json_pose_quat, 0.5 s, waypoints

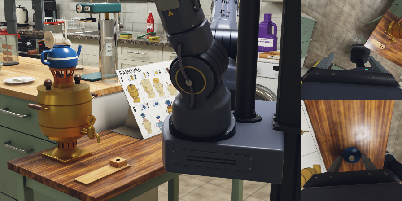R 180 -645 751, 0 0 -100, -91 40 0, 65. L 461 242 1214, 0 0 -100, 0 -100 0, 110. Base. Camera -104 1183 1289, 26 -94 -23, -96 -27 0
{"right": {"position": [0.180, -0.645, 0.751], "rotation": [0.002, -0.546, 0.838, 0.000], "gripper": 0.065}, "left": {"position": [0.461, 0.242, 1.214], "rotation": [0.000, -1.000, 0.000, 0.001], "gripper": 0.110}, "base": [0.000, 0.000, 0.000]}

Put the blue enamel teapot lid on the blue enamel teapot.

{"right": {"position": [0.181, -0.645, 0.752], "rotation": [-0.002, -0.542, 0.840, -0.003], "gripper": 0.036}, "left": {"position": [0.461, 0.243, 1.214]}}
